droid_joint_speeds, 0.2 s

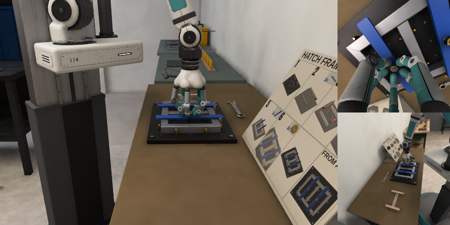R joints -39 31 127 -1 21 -15, 371 255 925, 0 0 -100, 57 82 0, 28, tips 0 -22 146, 21 -7 147, 13 18 147, -13 18 147, -21 -7 146. Torso joints 791. Base. Camera 1029 -380 1255, -72 60 -34, 64 77 -1

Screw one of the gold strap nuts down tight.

[0.00, 0.00, 0.00, 0.01, -0.01, -1.95, 0.82, 0.000, 0.000, 0.000, 0.000, 0.000, 0.000, 0.000, 0.000, 0.000, 0.000, 0.000, 0.000, 0.000, 0.000, 0.000, 0.000, 0.000, 0.000, 0.00]
